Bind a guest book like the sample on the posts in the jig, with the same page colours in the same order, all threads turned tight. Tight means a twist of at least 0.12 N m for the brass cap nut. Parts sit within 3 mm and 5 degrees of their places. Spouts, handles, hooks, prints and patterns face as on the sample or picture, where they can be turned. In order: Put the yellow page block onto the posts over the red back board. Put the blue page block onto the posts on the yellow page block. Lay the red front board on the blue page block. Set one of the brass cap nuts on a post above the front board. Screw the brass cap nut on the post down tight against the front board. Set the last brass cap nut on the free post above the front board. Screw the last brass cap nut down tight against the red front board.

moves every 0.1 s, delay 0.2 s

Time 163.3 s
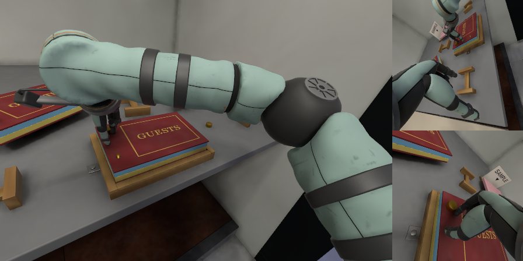C533 R461565327500600500491500600015t513519604i513558605m506536562e538523297 L414539257500600500466500406054t513506605i513415605m505464563e379527174 E478512

hold
R501498502
R496498517
R491498531
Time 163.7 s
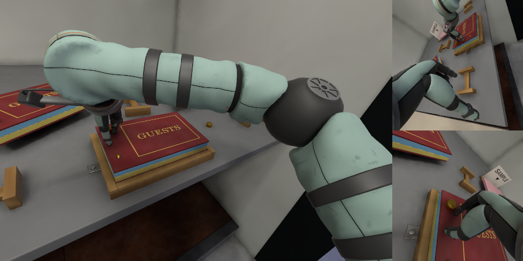C533 R461565327500600500491500600016t513519604i513559605m506536562e539523297 L414539257500600500466500406054t513506605i513415605m505464563e379527174 E478512

R488499522
R487499506
R488498501501500500500
R489498503t505504500
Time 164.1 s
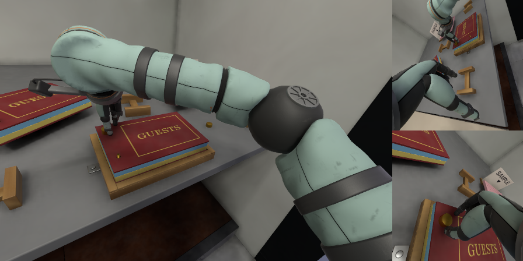C533 R457565336500600499491501600019t510516604i513560605m506536562e532527296 L414539257500600500466500406054t513506605i513415605m505464563e379527174 E478512

R492498509t507507500
R496499513t507510500
R496500510t504514499
R495500501t501514499
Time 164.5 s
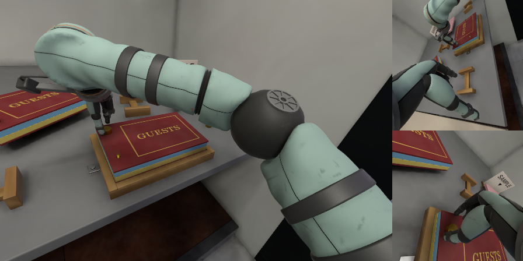C533 R452564338500600499491501600026t511509605i513560605m506536562e527528295 L414539257500600500466500406054t513506605i513415605m505464563e379527175 E478512

R501498480t499507499
R510497466t498500500
R515497476t497496500
R516498492
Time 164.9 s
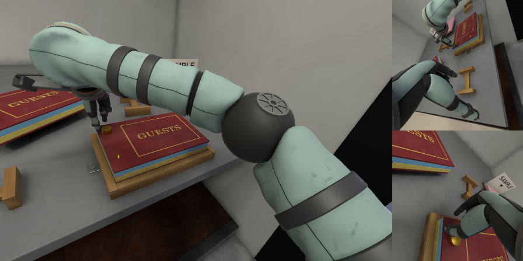C533 R451565335500600500491500600012t515523604i513560605m506536562e529527294 L414539257500600500466500406054t513506605i513415605m505464563e380526174 E478512

R515499498i500499500
R515499495t499498500
R511498489i500495500
R506498485i500493499
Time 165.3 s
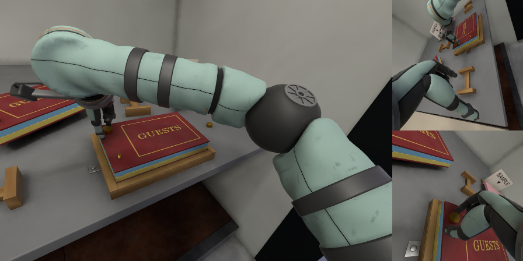C533 R456565331500600500491500600018t513520604i513564605m506536562e534526296 L414539257500600500466500406054t513506605i513415605m505464563e380526174 E478512

R506498490
R507498499i501490499
R501499517
R494499531i500500501
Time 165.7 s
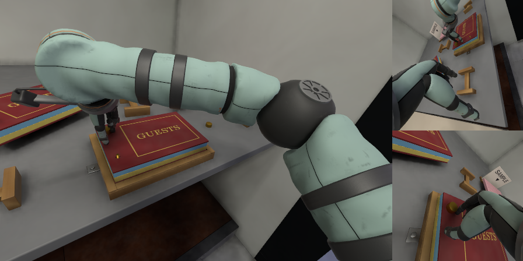C533 R459565327500600500491500600018t513518604i512561605m506536562e537524297 L414539257500600500466500406054t513506605i513415605m505464563e379527174 E478512

R489499523i500503500
R487499507i500503500
R488498500
R489498502t505505500
